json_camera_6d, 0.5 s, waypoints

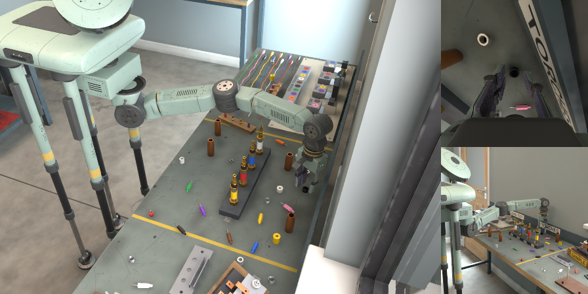R 295 128 1357, 0 77 64, 63 50 -60, 36. Base. Camera 1854, 0 -77 -64
{"arm": {"position": [0.295, 0.128, 1.357], "rotation": [0.780, -0.400, 0.481, 0.625, 0.504, -0.596], "gripper": 0.036}, "base": [0.000, 0.000, 0.000]}

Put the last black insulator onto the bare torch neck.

{"arm": {"position": [0.296, 0.137, 1.366], "rotation": [0.780, -0.400, 0.480, 0.625, 0.504, -0.596], "gripper": 0.015}, "base": [0.000, 0.000, 0.000]}
